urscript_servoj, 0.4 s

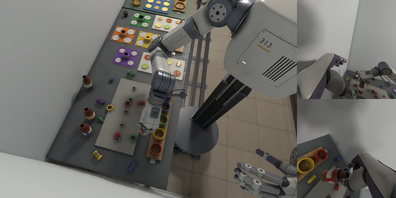R joints 13 35 -22 127 26 -80 -9, 486 -202 179, 23 -27 -93, 74 67 -1, 9, tips 15 29 124, 16 60 126, 6 45 63, -10 43 56, -22 41 51. L joints 15 24 8 131 85 -75 24, 425 113 414, -9 -85 -52, -85 34 -41, 96, tips 15 11 123, 21 -104 125, 4 -104 125, -13 -105 122, -28 -103 103. Torso joints 851. Base. Camera 662 -72 860, -37 -27 -89, -67 74 5
servoj([0.2202, 0.6119, -0.3911, 2.2155, 0.4523, -1.3994, -0.1650]) # right
rq_move(232) # right
set_thumb([0.015, 0.029, 0.124]) # right
set_index([0.016, 0.060, 0.126]) # right
set_middle([0.006, 0.045, 0.063]) # right
set_ring([-0.010, 0.043, 0.056]) # right
set_little([-0.022, 0.041, 0.051]) # right
servoj([0.2606, 0.4262, 0.1424, 2.2933, 1.4898, -1.3047, 0.4179]) # left
rq_move(0) # left
set_thumb([0.015, 0.011, 0.123]) # left
set_index([0.021, -0.104, 0.125]) # left
set_middle([0.004, -0.104, 0.125]) # left
set_ring([-0.013, -0.105, 0.122]) # left
set_little([-0.028, -0.103, 0.103]) # left
set_torso([0.851])
set_base([0.000, 0.000, 0.0000])

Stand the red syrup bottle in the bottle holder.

servoj([0.3262, 0.4394, -0.5769, 2.1187, 0.3325, -1.4164, -0.1641]) # right
rq_move(255) # right
set_thumb([0.016, 0.042, 0.121]) # right
set_index([0.018, 0.047, 0.121]) # right
set_little([-0.021, 0.041, 0.052]) # right
servoj([0.2594, 0.4256, 0.1426, 2.2954, 1.4893, -1.3042, 0.4191]) # left
set_index([0.021, -0.103, 0.125]) # left
set_middle([0.004, -0.105, 0.125]) # left
set_base([0.000, 0.000, -0.0002])
